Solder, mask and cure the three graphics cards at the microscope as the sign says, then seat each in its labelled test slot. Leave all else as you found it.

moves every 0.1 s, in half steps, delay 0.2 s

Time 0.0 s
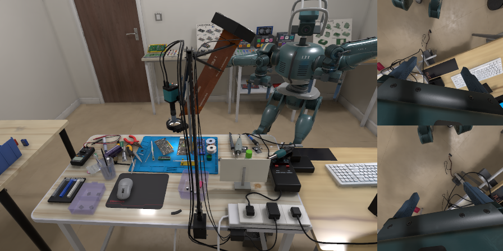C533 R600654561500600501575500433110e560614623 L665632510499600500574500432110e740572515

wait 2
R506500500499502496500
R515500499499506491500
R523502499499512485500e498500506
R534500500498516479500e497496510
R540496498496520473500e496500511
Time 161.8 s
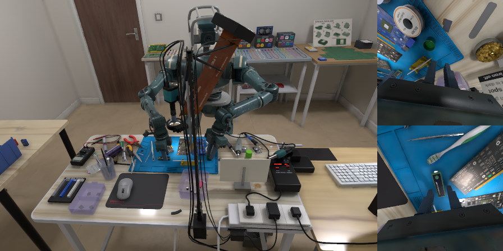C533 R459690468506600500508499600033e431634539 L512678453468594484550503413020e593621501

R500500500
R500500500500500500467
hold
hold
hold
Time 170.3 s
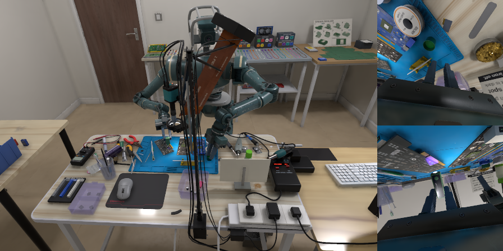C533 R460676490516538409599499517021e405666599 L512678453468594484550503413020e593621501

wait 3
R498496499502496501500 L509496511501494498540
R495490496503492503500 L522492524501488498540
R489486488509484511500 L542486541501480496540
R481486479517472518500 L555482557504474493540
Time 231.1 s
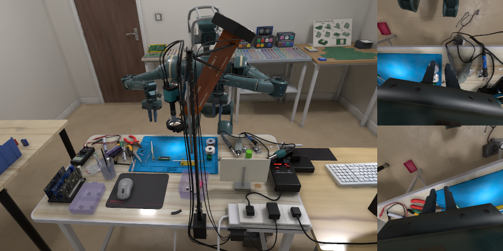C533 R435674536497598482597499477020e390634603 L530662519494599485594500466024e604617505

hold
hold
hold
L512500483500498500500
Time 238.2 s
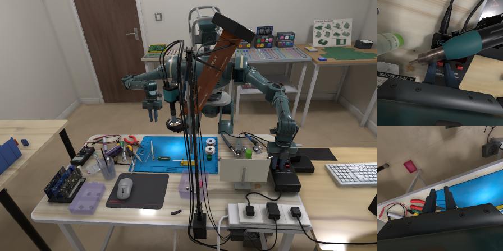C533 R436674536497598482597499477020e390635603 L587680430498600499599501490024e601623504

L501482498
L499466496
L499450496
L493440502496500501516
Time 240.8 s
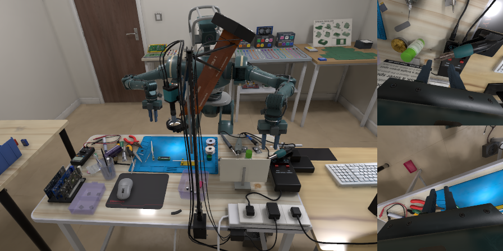C533 R436674536497598482597499477020e390634603 L577658438497599485599501490040e616616510

hold
hold
hold
hold
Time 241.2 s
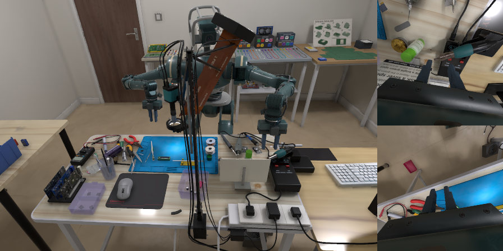C533 R436674536497598482597499477020e390634603 L577658438497599485599501490040e616616510

done
